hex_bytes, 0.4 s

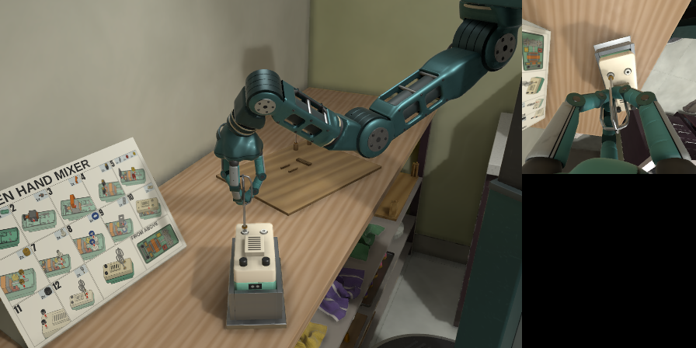R -48 488 875, 1 100 -4, 74 -4 -67, 0, tips 0 -3 150, 9 5 152, -7 4 152. Base. Camera 702, -1 45 89, 100 1 0

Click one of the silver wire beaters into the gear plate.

8047F493E800800800F868008577D27D77BE7D480E7BF7E2800800800
